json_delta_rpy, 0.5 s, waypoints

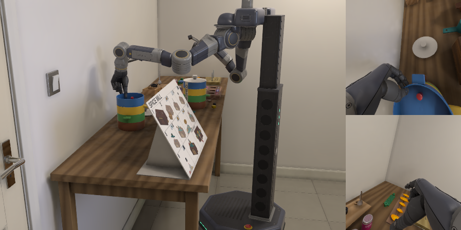R 503 -418 250, 52 -23 -82, 29 -86 43, 72, tips 15 -13 123, 15 106 124, 7 44 74, -10 40 66, -22 39 60. L 529 463 148, -27 23 -93, -70 62 36, 0, tips 15 -38 124, 23 -53 124, 6 -53 125, -10 -43 56, -22 -42 51. Base. Camera -431 2070 596, 38 -88 -28, -92 -40 0

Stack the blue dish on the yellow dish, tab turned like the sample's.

{"right": {"position": {"x": -0.2, "y": 0.0, "z": 0.1}, "thumb": {"thumb_x": 0.1, "thumb_y": 0.0, "thumb_z": 0.0}, "index": {"index_x": 0.8, "index_y": -0.2, "index_z": 0.4}, "middle": {"middle_x": -0.1, "middle_y": 0.0, "middle_z": -0.5}, "ring": {"ring_x": -0.3, "ring_y": 0.1, "ring_z": -0.5}, "little": {"little_x": 0.2, "little_y": 0.0, "little_z": 0.0}}, "left": {"position": {"x": -0.1, "y": -0.3, "z": 0.5}, "rotation": {"roll": 0.1, "pitch": 0.1, "yaw": 0.0}, "grip": 0.05, "thumb": {"thumb_x": 0.3, "thumb_y": 3.2, "thumb_z": 0.1}, "index": {"index_x": -0.1, "index_y": -3.0, "index_z": 0.2}, "middle": {"middle_x": 0.3, "middle_y": -3.1, "middle_z": 0.0}, "ring": {"ring_x": -0.1, "ring_y": -0.2, "ring_z": -0.3}, "little": {"little_x": 0.4, "little_y": 0.0, "little_z": 0.0}}, "base": {"forward": 0.0, "left": -0.1, "turn_left": 0.0}}
